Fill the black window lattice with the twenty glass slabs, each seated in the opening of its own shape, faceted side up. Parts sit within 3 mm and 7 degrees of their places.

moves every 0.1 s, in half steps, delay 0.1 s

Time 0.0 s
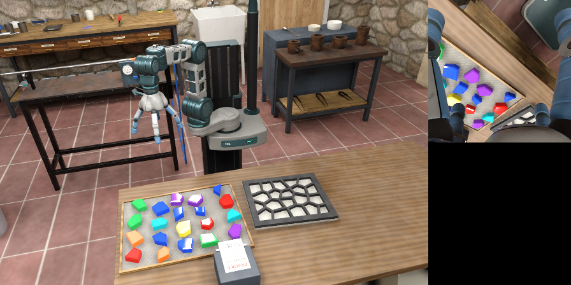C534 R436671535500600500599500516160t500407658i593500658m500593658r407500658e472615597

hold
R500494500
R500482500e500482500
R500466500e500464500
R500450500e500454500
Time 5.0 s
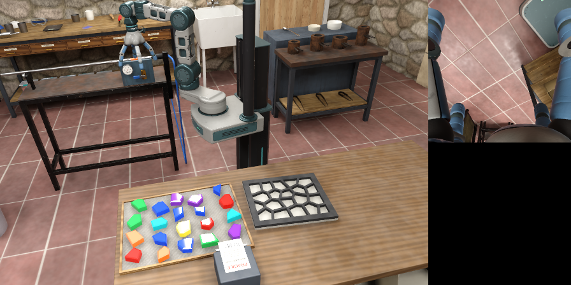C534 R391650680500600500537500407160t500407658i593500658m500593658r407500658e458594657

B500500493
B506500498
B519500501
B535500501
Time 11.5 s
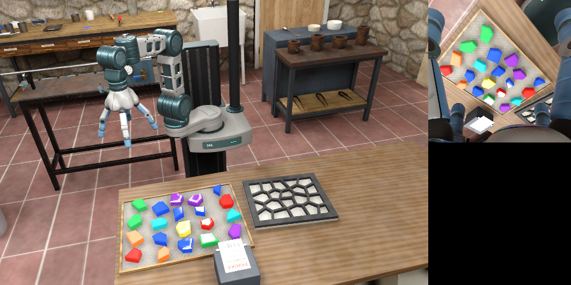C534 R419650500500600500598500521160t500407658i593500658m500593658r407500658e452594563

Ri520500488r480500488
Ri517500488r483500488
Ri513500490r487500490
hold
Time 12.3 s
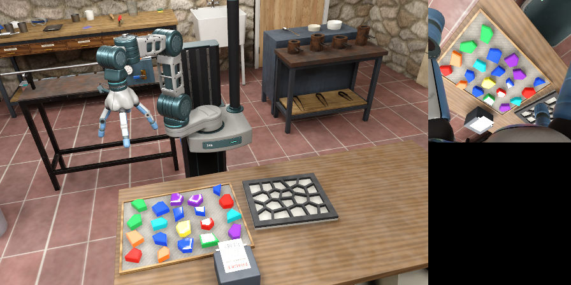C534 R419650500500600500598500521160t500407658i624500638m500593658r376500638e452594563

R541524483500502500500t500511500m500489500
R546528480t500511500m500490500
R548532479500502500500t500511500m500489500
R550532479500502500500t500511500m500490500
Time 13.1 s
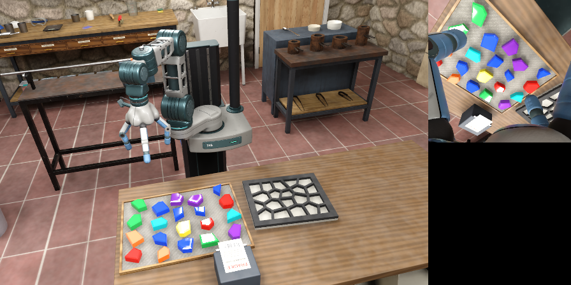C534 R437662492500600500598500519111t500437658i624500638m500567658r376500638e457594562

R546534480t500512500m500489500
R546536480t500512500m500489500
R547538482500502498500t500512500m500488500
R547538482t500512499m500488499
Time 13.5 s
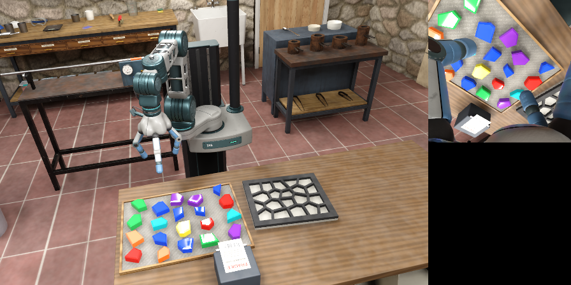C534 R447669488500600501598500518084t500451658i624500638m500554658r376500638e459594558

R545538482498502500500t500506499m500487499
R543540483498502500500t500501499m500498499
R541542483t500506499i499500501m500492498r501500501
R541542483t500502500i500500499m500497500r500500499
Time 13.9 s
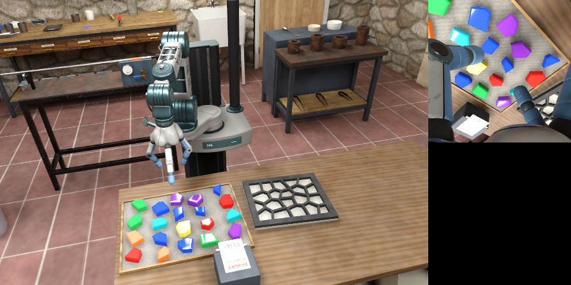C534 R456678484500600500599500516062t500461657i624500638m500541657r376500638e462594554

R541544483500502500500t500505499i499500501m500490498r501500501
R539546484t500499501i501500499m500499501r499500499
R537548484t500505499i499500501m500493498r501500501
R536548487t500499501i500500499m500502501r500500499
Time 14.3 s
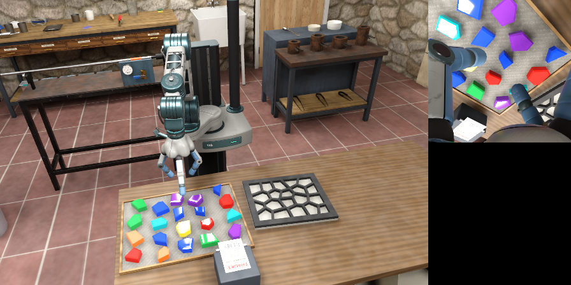C534 R465687481500600501599500515052t500465656i624500638m500535656r376500638e464594547

R534548487498502499500
R532550488t500497501i501500499r499500499
R528554487
R524556490500500500500i499500501r501500501
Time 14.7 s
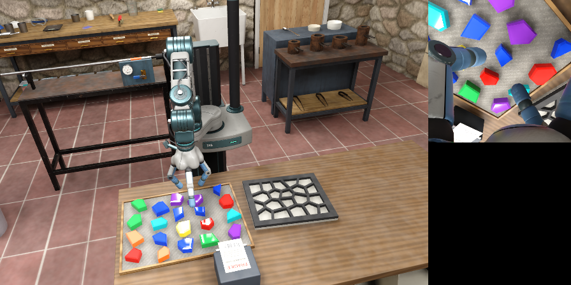C534 R471696478500600500599500514053t500464657i623500638m500536657r377500638e467595540

R523556492i500500501r500500501
R519558493500502500500
R513558495
R509554496
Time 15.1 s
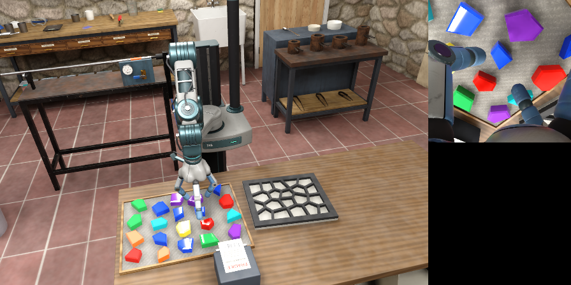C534 R477710476500600501599500513054t500464657i624500638m500537657r376500638e470598530

R506542499
R502530500
R500516500
hold
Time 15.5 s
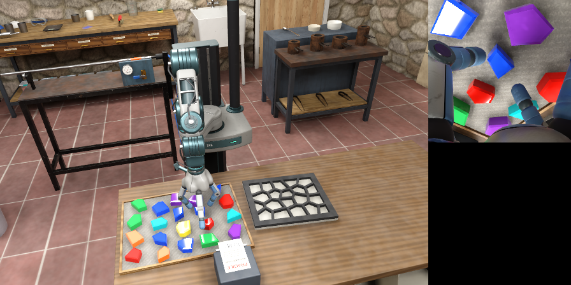C534 R478719475500600501599500513054t500464657i624500638m500537657r376500638e472600523

hold
hold
hold
R498512500t500505500m500496500
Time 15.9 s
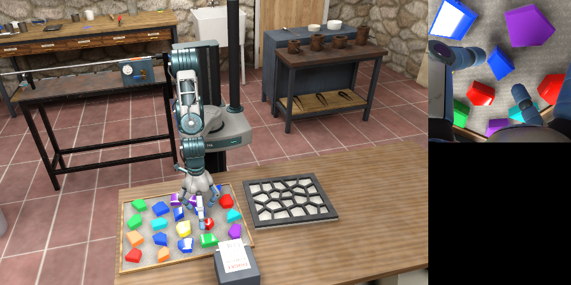C534 R478720475500600500599500513054t500464657i624500638m500537657r376500638e472600522

R497524503498498500500
R499528502t500505500
R500522502t500505500m500496500
R500512500t500505500m500496500
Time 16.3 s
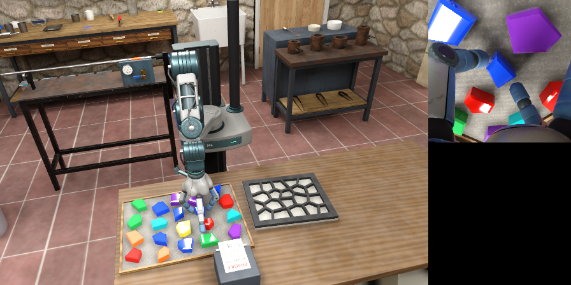C534 R478725476500600500599500514046t500469657i624500638m500533657r376500638e472602520

R500504500t500505500m500496500
Rt500505500m500496500
Rt500505500m500496501
Rt500501500m500496501
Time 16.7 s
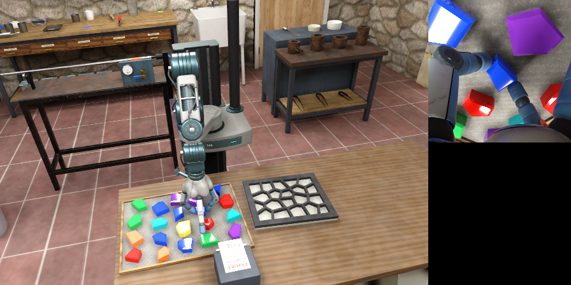C534 R478726476500600500599500514036t500474658i624500638m500529657r376500638e473602519

Rt500504498m500494498
Rt500512494i497500503m500482491r503500503
Rt500520490i494500506m500472484r506500506
Rt500520489i493500506m500470483r507500506
R500492500t500520490i492500506r508500506
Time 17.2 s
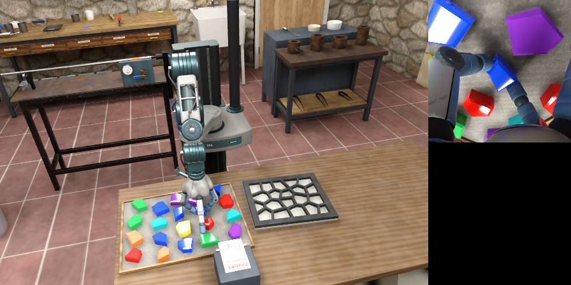C534 R478726476500600500599500514032t500476657i622500640m500527657r378500640e473602519

R500480500i493500506r507500506
R510464499502504500500i493500505r507500505
R527450499502510500500i493500505m500470483r507500505
R559446497500522500500
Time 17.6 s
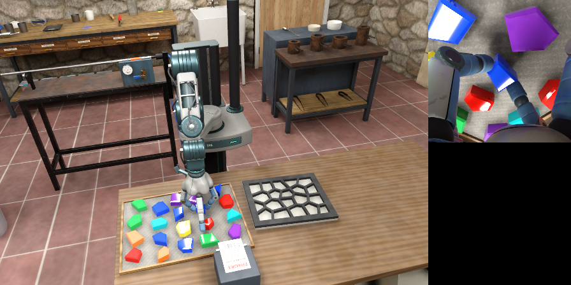C534 R479722476500600500599500513031t500477656i613500647m500527657r387500647e472601521

R592454497500534500500i495500503r505500503
R617470497500542500500
R627486496500548500500i497500502r504500502
R630496498502550500500i496500502r504500502
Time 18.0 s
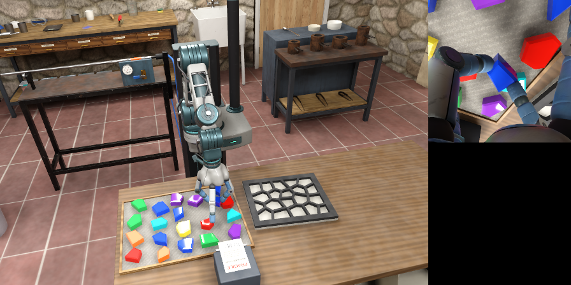C534 R496712475500600500600500490031t500477656i607500652m500527657r393500652e481598526

R631500497502548500500r504500502
R631500497500548500500i498500501r504500502
R631500497500550498500i497500501r504500502
R631500497500550498500
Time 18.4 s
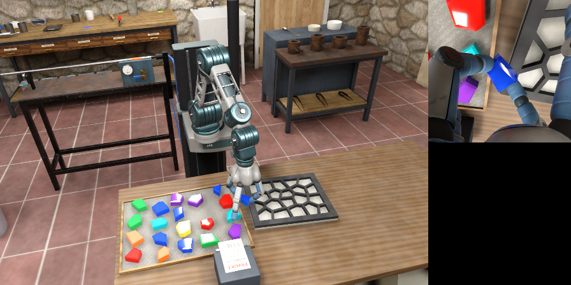C534 R523712475499600500590501456031t500477656i603500653m500527657r398500654e498600523

R629500496500548498500i497500501r504500502
R630500498498548500500i496500502
R631498497498548500500
R631500497500550498500
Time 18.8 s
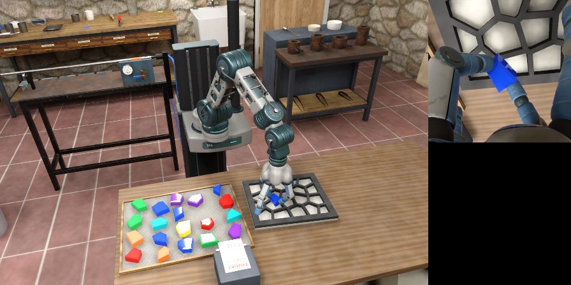C534 R551712474499600500568501427031t500477656i600500655m500527657r402500656e516604521

R630502498500548498500
R621506498500546498500
R611510497498542499500
R590518496498534499500
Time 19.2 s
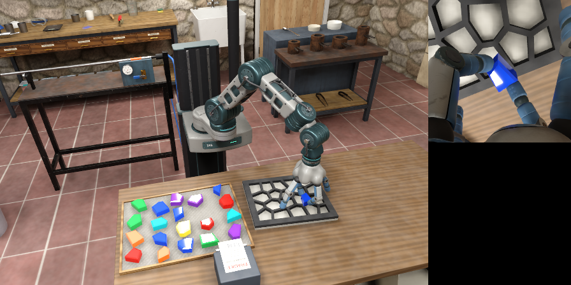C534 R575712474499600501543501410031t500477656i597500656m500527657r402500656e535612519

R565526498500524498500
R539528498500516498500
R516526498
R502518500
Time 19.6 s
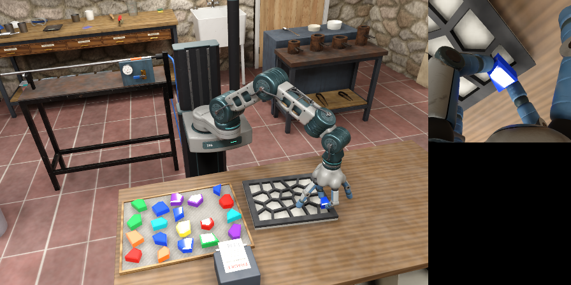C534 R593717474499600501520501402031t500477656i597500656m500527657r402500656e546621518

R498510500
hold
hold
hold
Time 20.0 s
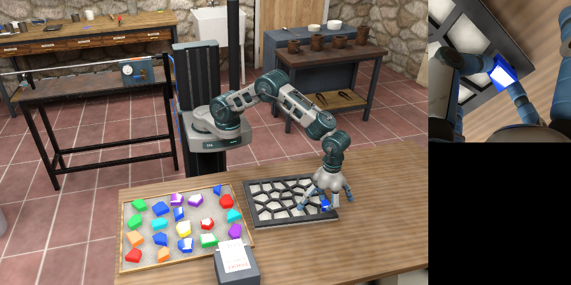C534 R593720474500600500519500402031t500477656i597500656m500527657r402500656e546622518

hold
R498500500
R497502503
R499506502
R499510502
R500512500t500519491m500469482
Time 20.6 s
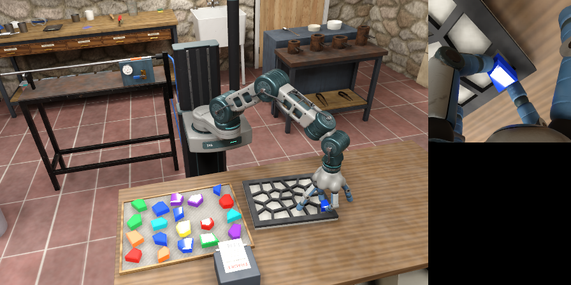C534 R593721474500600500519500402031t500477656i597500656m500527657r402500656e546622518

R500510500
R500508500
R500508500
R500506500
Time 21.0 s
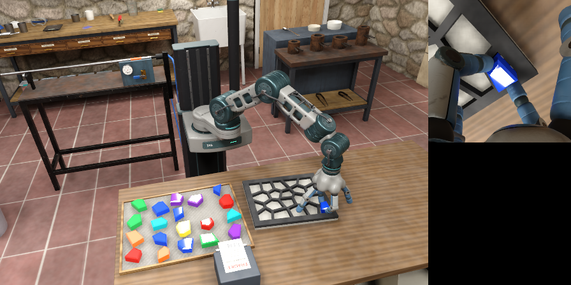C534 R593723474500600500519500402031t500477657i597500656m500527657r402500656e547623517

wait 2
R498500500t500513494m500478489
Rt500504498m500493497
Rt500499500m500501500
Rt500497500m500503500
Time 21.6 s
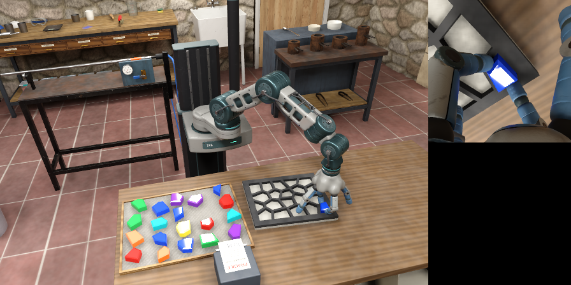C534 R593724474500600500520500402033t500475657i597500656m500527657r402500656e547623517

Rt500497500m500504500
hold
hold
Rt500499500m500502500
R500498500m500502500
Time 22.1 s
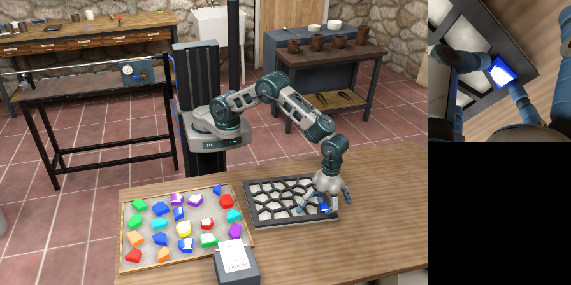C534 R593724474500600500519500402040t500472657i597500656m500531657r402500656e547623517

R500490500
R500478500t500498500i508500496m500499500r492500496
R500468500t500497500i515500491m500499500r485500491
R500468500i521500487r485500491
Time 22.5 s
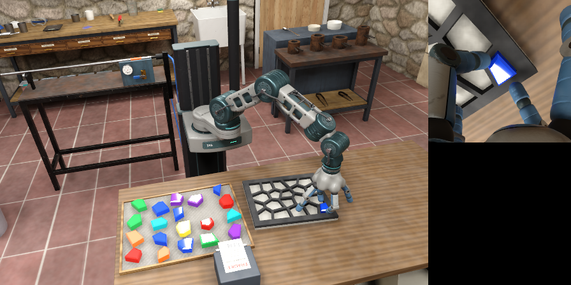C534 R593721474500600500519500402042t500471657i601500655m500532657r399500655e546622518

R500480500m500500501r486500490
Ri512500491r487500490
Ri507500494r489500492
Ri505500495
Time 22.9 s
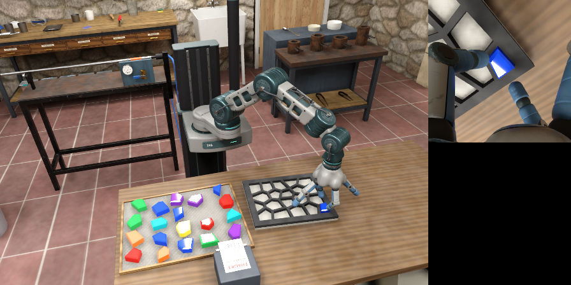C534 R593717474500600500519500402044t500469657i620500642m500532658r382500643e546621518

Rt500498501m500502500r496500497
R494492501t500490501m500509500
R484480502500498500500m500509500r499500499
R460472506500492500500t500493500
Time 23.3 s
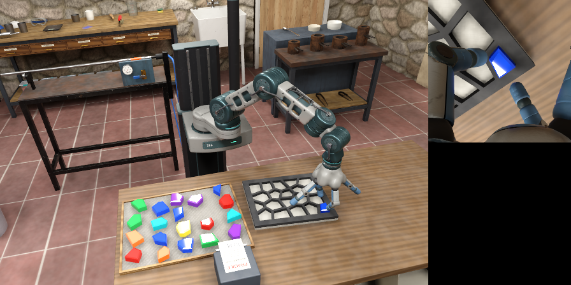C534 R592716474500600500520500402054t500463658i623500639m500536658r376500638e545620519

R432474509500486500500
R406480514500480500500
R386488515500476502500
R376494517500474502500
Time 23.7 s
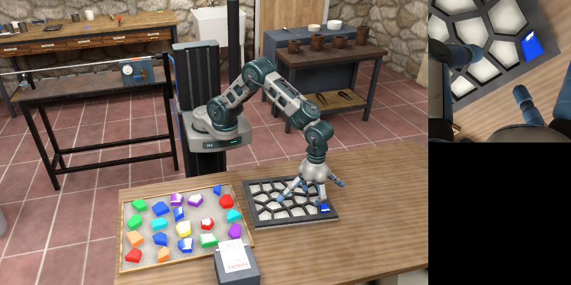C534 R577712476500600499531499405063t500459658i624500639m500541658r376500638e535611521

R373496518502474501500
R373498518502474500500
R373500518500474502500
R374500518500474502500
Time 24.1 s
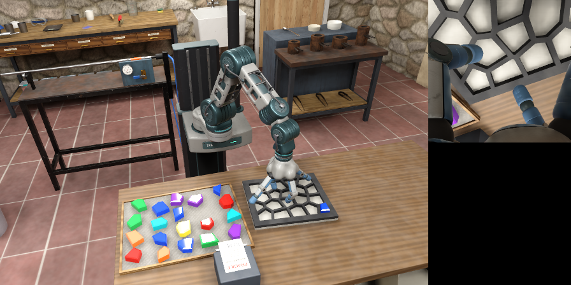C534 R550711480501600499549499413063t500459658i624500639m500541658r376500638e517602525

R374500518502474501500
R372500516502474501500
R373500518500474502500
R373500518500474502500e416488526
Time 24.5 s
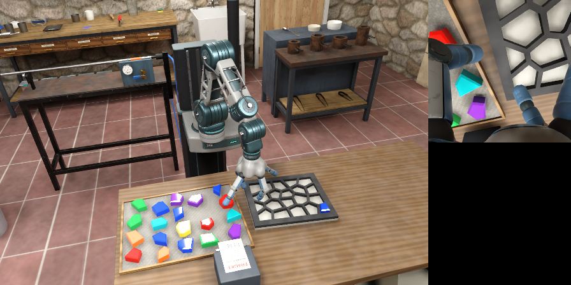C534 R523711483500600500565499424063t500459658i624500639m500541658r376500638e500597530

R373500518500474502500
R372500516502474501500
R376502517502474500500
R385508517500476500500
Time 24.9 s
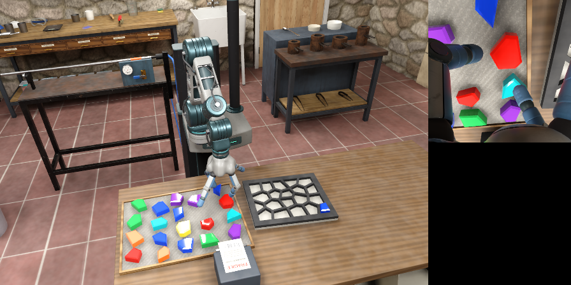C534 R500711487500600500577500436063t500459658i624500639m500541658r376500638e483595536

R396516514500478502500
R418522511500482502500
R438528508500488502500
R458530507500492502500
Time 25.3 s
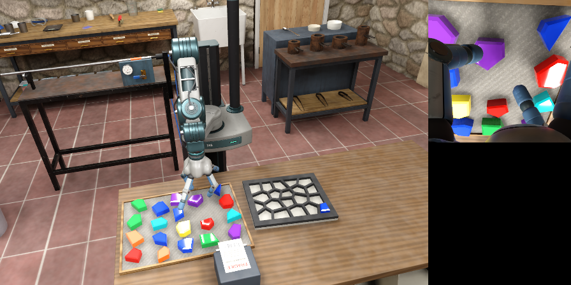C534 R477715490501600500587500451063t500459658i624500639m500541658r376500638e472595537

R479526505
R494518501
hold
hold
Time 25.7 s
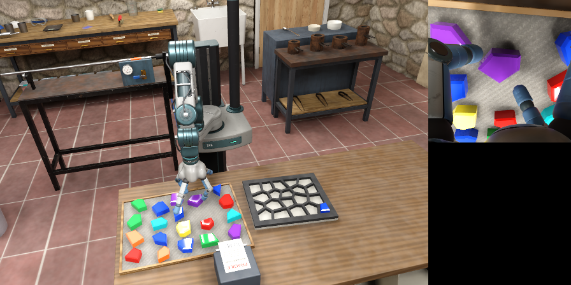C534 R473720491500600500588500453063t500459658i624500639m500541658r376500638e469596533

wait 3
R500500498
hold
hold
R500502500t500502500m500498500
